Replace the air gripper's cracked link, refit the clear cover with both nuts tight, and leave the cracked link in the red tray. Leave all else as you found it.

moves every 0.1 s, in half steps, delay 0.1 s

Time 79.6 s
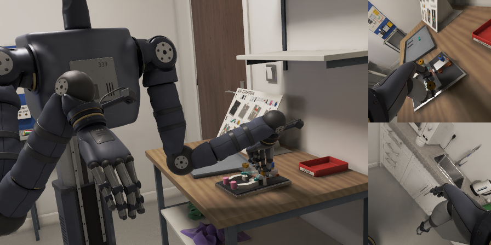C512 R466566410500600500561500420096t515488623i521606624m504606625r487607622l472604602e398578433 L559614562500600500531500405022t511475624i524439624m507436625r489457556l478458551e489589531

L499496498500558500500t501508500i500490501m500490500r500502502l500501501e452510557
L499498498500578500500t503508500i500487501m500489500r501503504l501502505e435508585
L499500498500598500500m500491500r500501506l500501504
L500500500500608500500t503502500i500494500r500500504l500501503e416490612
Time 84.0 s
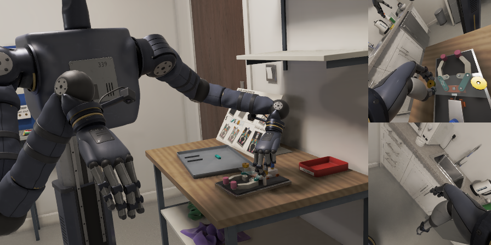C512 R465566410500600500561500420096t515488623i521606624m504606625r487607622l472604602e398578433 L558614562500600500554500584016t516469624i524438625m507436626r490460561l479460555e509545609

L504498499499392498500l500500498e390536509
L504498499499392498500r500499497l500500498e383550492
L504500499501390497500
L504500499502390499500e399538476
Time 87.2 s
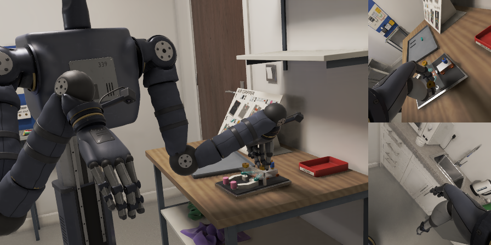C512 R466566410500600500561500420096t515488623i521606624m504606625r487607622l472604602e398578433 L559609562500600499535499406016t515469624i524440625m506436626r490457556l478458551e492587525

hold
L497486509503508501500
L491474523503522501500
L482480548500550500500e449520571
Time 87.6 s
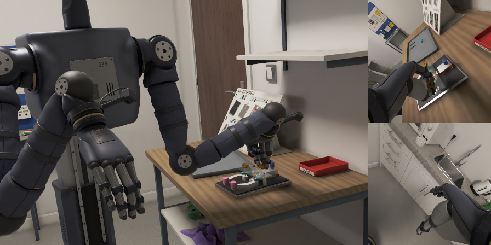C512 R466566409500600500561500420096t515488623i521606624m504606625r487607622l472604602e398578433 L558607563500600500531500405016t515468624i524440625m506436626r490457556l478458551e491587526

L473494571500576500500e413522617
L471498582500584500500e395508645
L472498577499582498500e393488642
L474498573499580498500e394468632
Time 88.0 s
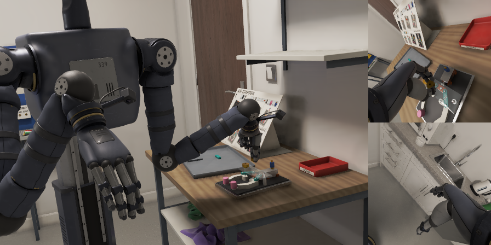C512 R465566410500600500561500420096t515488623i521606624m504606625r487607622l472604602e398578433 L552606580500600500471500404016t515468624i524440625m506436626r490457556l478458551e470589556

L475500570500578500500e395446634
L475500570500576500500e398428627
L472500577499584498500
L469500583497590499500
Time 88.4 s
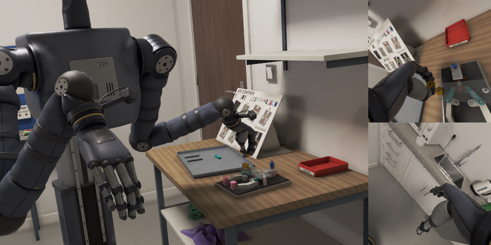C512 R466566409500600500561500420096t515488623i521606624m504606625r487607622l472604602e398578433 L548606593499600500428500431016t515468624i524440625m506436626r490457556l478458551e454580577

L469498583499586498500e428382604
L473498578499580498500e454386589
L474498573499574498500e479388579
L477498569499568498500e499402566
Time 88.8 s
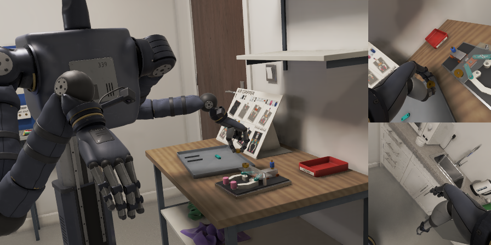C512 R465566410500600500561500420096t515488623i521606624m504606625r487607622l472604602e398578433 L542606610499600500401499488016t515468624i524440625m506436626r490457556l478458551e439556599

L478500568499566498500e515442543
L479512569499566498500e532506515
L479528569499570498500e553554496
L483546557499562498500e564568488
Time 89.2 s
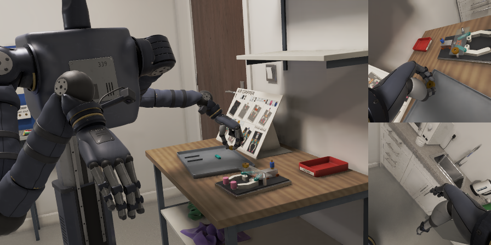C512 R465566410500600500561500420096t515488623i521606624m504606625r487607622l472604602e398578433 L537608625499600500407499537016t515468624i524440625m506436626r490457556l478458551e442544609

L489566537502544499500e558554490
L492572520500524500500e543534493
L496562508501510502500e529522493
L498544501
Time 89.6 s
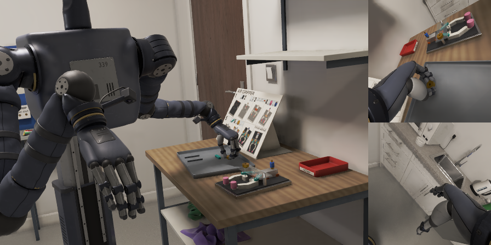C512 R466566410500600500561500420096t515488623i521606624m504606625r487607622l472604602e398578433 L535623632500600499421501561016t515468624i524440625m506436626r490457556l478458551e455557606

L499526498
L500510500
hold
hold
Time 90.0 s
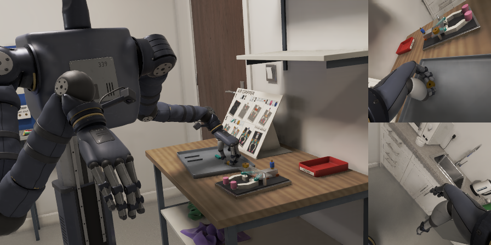C512 R465566410500600500561500420096t515488623i521606624m504606625r487607622l472604602e398578433 L535626632500600500421500562016t515468624i524440625m506436626r490457556l478458551e457558605

L500502500t500487496i499506498m500509496
Lt500495499i499502500m500504499
Lt500501500i500499500m500499500
Lt500501500i500498500m500498500
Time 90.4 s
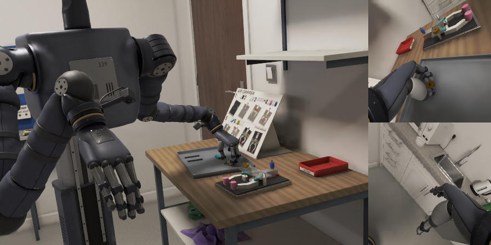C512 R465566410500600500561500420096t515488623i521606624m504606625r487607622l472604602e398578433 L535626632500600500421500561017t515470624i524439625m506436626r490457556l478458551e457558605

Lt500502500i500496500m500496500
Lt500503500i500496500m500496500
Lt500512500i500488500m500490500r500500503l500501501
Lt500511500i500488500r500502506l501502505
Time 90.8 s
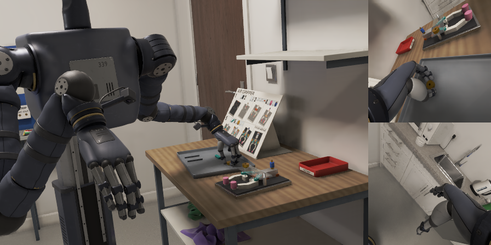C512 R465566410500600500561500420096t515488623i521606624m504606625r487607622l472604602e398578433 L535627632500600500421500561029t515475624i524433625m506429626r490457556l478458551e457558605

Lr500501504l500502504
Lm501498499r500502505l501501506
Lr500501504l501501504
Lr500502503l501501504
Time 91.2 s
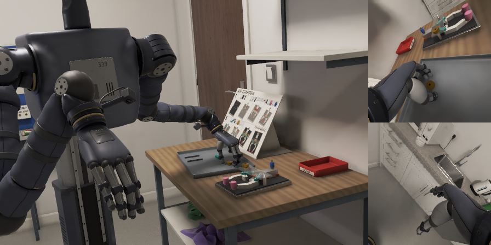C512 R465566410500600500561500420096t515488623i521606624m504606625r487607622l472604602e398578433 L535627632500600500421500561044t515482624i524424625m506424625r490459562l478461557e457558605

Lr500500502l500500502
L500502500r500500502l500500501
L498504501
L500506500
L500508500
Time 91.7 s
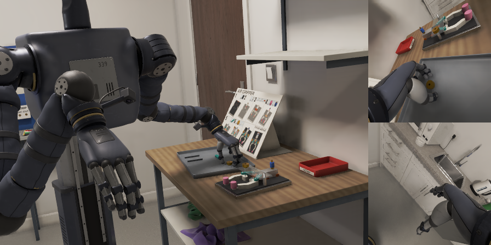C512 R465566410500600500561500420096t515488623i521606624m504606625r487607622l472604602e398578433 L535627632500600500421500561044t515483624i524424625m507423625r490460566l478461560e457559605

hold
hold
hold
L500502500
L500494500m499500501
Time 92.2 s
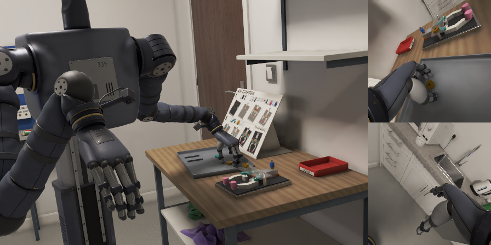C512 R465566409500600500561500420096t515488623i521606624m504606625r487607622l472604602e398578433 L535627632500600500421500561044t515483624i524424625m507424625r490460566l478461560e457559605

L500488500t500499501i500500501
L498480501
L497464499
L499448498i500500499m501500499
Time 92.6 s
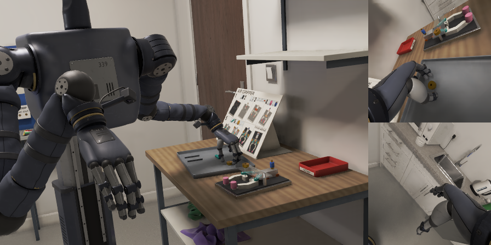C512 R466566410500600500561500420096t515488623i521606624m504606625r487607622l472604602e398578433 L535624632500600500421500561044t515482625i524424626m506424626r490460566l478461560e456558606

L501432494499508498500t500501499e488484508
L504424488500520500500i500499500m500499500e502496503
L509438470500550500500i500499500m500499500e532508505
L515462451500580500500t500501500e558504514
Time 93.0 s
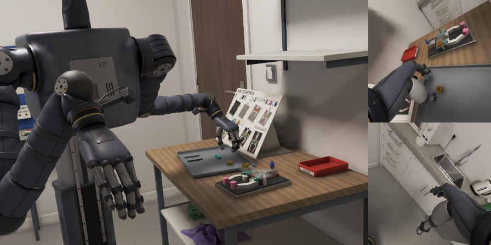C512 R465566410500600500561500420096t515488623i521606624m504606625r487607622l472604602e398578433 L535608629501600500434500575045t515483624i524423625m506423625r490460566l478461560e456556607

L519482442501594502500e568490526
L519494439499600503500
L516498438498602501500
L516496438498600501500e573468526
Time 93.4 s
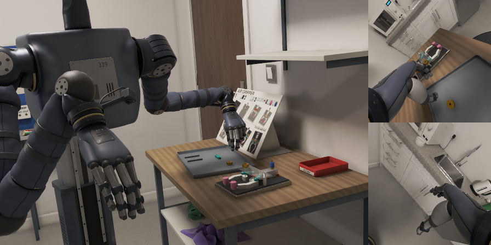C512 R466566410500600500561500420096t515488623i521606624m504606625r487607622l472604602e398578433 L539605617501600500491500600046t515484624i524423625m506423625r490460566l478461560e467554611

L518496437500600500500e572466521
L518496437500600500500
L516498438501600502500
L516498438501598502500
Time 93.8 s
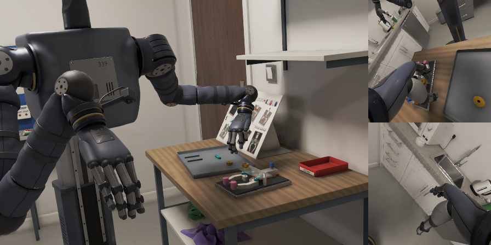C512 R466566410500600500561500420096t515488623i521606624m504606625r487607622l472604602e398578433 L543605602501600500569499572046t515484624i524423625m506423625r490460566l478461560e486546616

L516496438498598501500
L516494441498594501500
L512496453500576500500
L509498467500554500500
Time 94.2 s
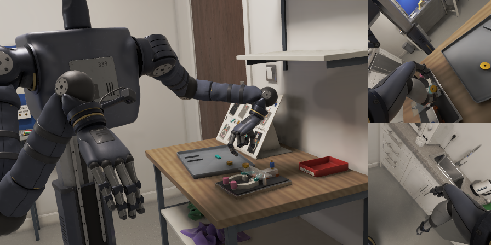C512 R466566410500600500561500420096t515488623i521606624m504606625r487607622l472604602e398578433 L546604591500600500598500519046t515484624i524423625m506423625r490460566l478461560e497542615

L503498483500528500500
hold
hold
L500500500
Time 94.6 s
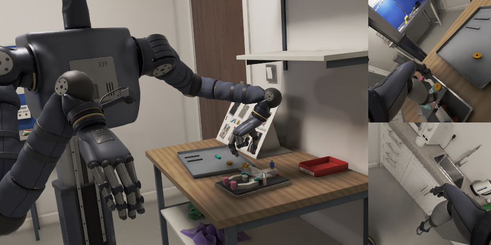C512 R465566410500600500561500420096t515488623i521606624m504606625r487607622l472604602e398578433 L546604588501600500600499501046t515484624i524423625m506423625r490460566l478461560e502540615

hold
hold
hold
L500518500498502501500t500499500
L500536500498504501500t501494500i500502500m500502500r500500499l500500499
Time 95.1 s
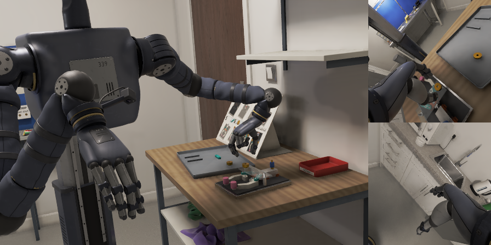C512 R465566410500600500561500420096t515488623i521606624m504606625r487607622l472604602e398578433 L546604588500600500600500501046t515484624i524423625m506423625r490460566l478461560e502540615

L500544500500504500500t500499500i500500501m500500501r500501500l501500500
L502542499t500497500i500503500m500504500r500501500
L500532500t500496500i500505500m500505500r500500501
L500520500500500500500i500506500m500506500
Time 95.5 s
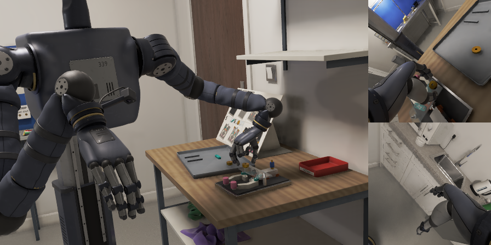C512 R466566410500600500561500420096t515488623i521606624m504606625r487607622l472604602e398578433 L547614588500600500600500499038t515479624i524426625m506426625r490460566l479461560e504543613

Lt500496500i500505500m500505500
L500502500t500496500i500506500m500505500
Lt500496500i500506500m500506500
Lt500496500i500506500m500505500
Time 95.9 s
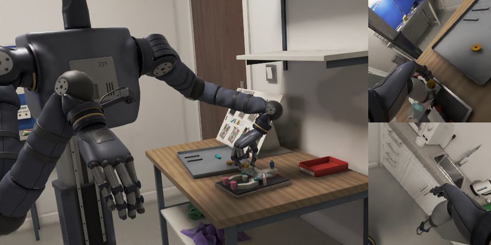C512 R465566410500600500561500420096t515488623i521606624m504606625r487607622l472604602e398578433 L546615588500600500600500499026t515474624i524434626m506433626r490460567l479461560e504543612

Lt500496500i500506500m500506500
Lt500496500i500506500m500501500
Lt500496500i500501500
Lt500496499i499503499m500504499r500500499
Lt501490497i499506498m500508497r500500497l500500498
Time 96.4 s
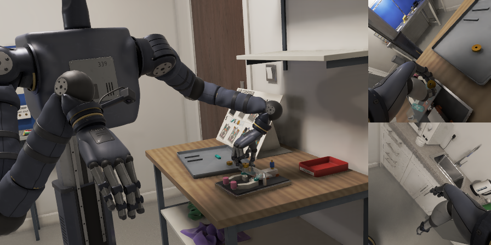C512 R465566410500600500561500420096t515488623i521606624m504606625r487607622l472604602e398578433 L546615588500600500600500499020t515471625i524437626m506435626r490460567l479461560e504543613

Lt501488496i499508497m500509496l500500497
L500500500500498500500t501487496i499509497m499509496r500500497
L500500500500488500500t501486496r500500497l501500497
L502498499500472500500t501485496m499509497r500500497
L502498499500452500500r500500497l501499498
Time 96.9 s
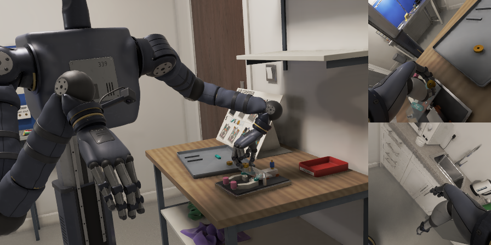C512 R465566410500600500561500420096t515488623i521606624m504606625r487607622l472604602e398578433 L546615588500600500600500505017t515470624i524439625m506437625r490460562l479461556e504544612

L500500500500434500500t503485495i498508497r500500497l500500498
L500498500500416500500t503484495i498509497m500510496l500500498
L500498500500402500500r500499497l500500498e443532498
L500500500500394500500i498510497l500499498
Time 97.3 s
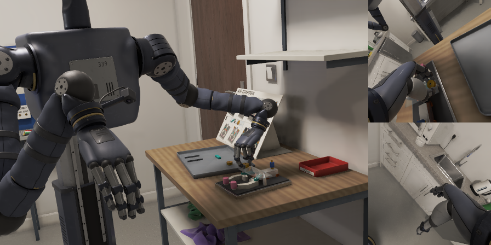C512 R466566410500600500561500420096t515488623i521606624m504606625r487607622l472604602e398578433 L546615588499600500577501564016t515469624i525439625m506437625r490460558l479461553e493551612

L501498502500392500500
L501498502500394500500
L502500499502394499500r500499499l500499499
L502500499502394499500
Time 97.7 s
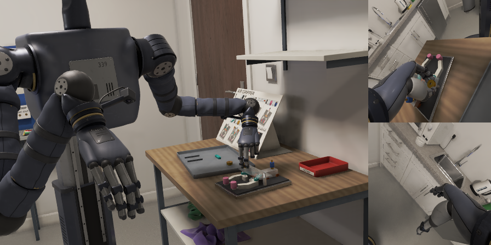C512 R465566410500600500561500420096t515488623i521606624m504606625r487607622l472604602e398578433 L546615588499600499517501598016t516469624i525438626m506437625r490459557l479460552e480557609

L501498502500394500500
L501498502500392500500t500484495m500508497r499498499l500499500
L503500501502392499500
L503498501502394499500e424538426
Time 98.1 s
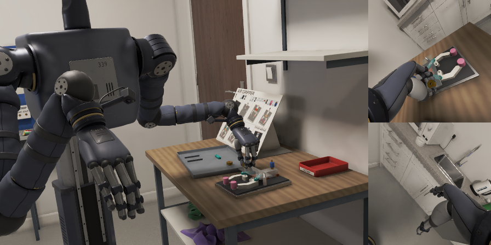C512 R465566410500600500561500420096t515488623i521606624m504606625r487607622l472604602e398578433 L546615588499600500441500581016t516469624i525438626m506438625r490458556l478458551e460564601

L503498501500394500500
L501500502500396500500e449522438
L501500502502400499500e461506464
L501500502502402499500e479510469
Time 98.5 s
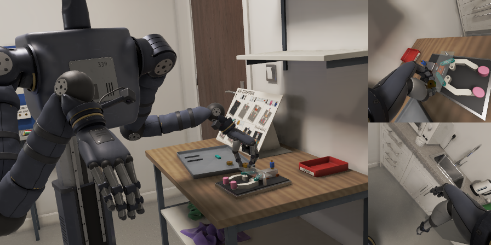C512 R465566409500600500561500420096t515488623i521606624m504606625r487607622l472604602e398578433 L546615588499600500401499515016t516470624i525439626m506438625r490457556l478458551e446571586

L501500502500400500500e500522464
L501500502500396500500e522528468
L503500501501394502500e545528484
L501500502501392502500e567526503
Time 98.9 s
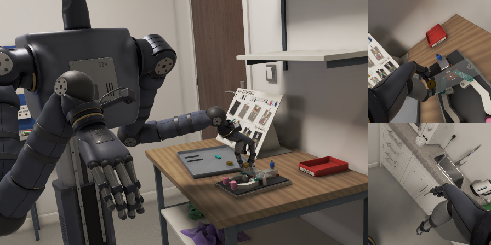C512 R465566409500600500561500420096t515488623i521606624m504606625r487607622l472604602e398578433 L546615588500600499418499443016t515470624i525439625m506438625r490457556l478458551e444575579

L502500503501392502500e584532496
L502500503501392502500e596546457
L502500503499392503500
L501498502499402503500t504481494
